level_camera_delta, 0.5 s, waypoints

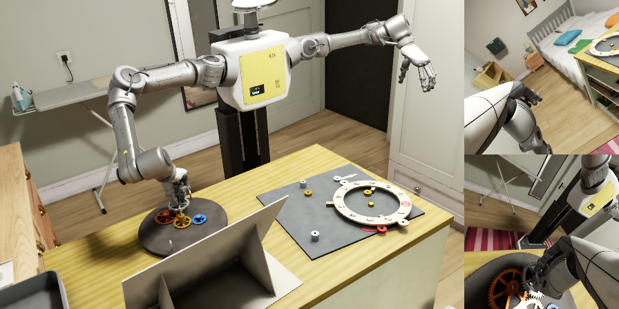R -255 699 1018, 1 100 0, 25 0 97, 10, tips 16 36 134, 26 63 136, 6 62 135, -11 46 61. L 634 550 1429, 0 100 0, -49 0 87, 104, tips 9 10 133, 25 -112 135, 7 -113 135, -11 -113 131. Base. Camera 762, -5 48 88, 99 11 0

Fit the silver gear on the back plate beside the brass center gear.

R500504499500500500490t500510497i499495498m500496498r500499500 L500500500 B500500500
